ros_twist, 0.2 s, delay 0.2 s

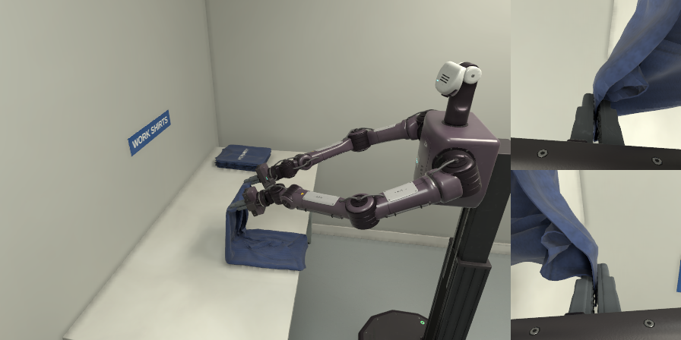R 828 -104 1094, 91 0 -40, 40 0 91, 3. L 831 107 1094, 92 0 -40, -40 0 -92, 4. Base. Camera 436 1267 1909, 22 -86 -47, -97 -23 -4

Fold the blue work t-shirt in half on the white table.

right_twist: {linear: {x: 0.007, y: 0.001, z: -0.005}, angular: {x: 0.00, y: 0.00, z: 0.00}}
right_gripper: {position: 0.001}
left_twist: {linear: {x: 0.007, y: 0.001, z: -0.005}, angular: {x: 0.00, y: 0.00, z: 0.00}}
left_gripper: {position: 0.003}
cmd_vel: {linear: {x: -0.007, y: 0.000}, angular: {z: -0.01}}
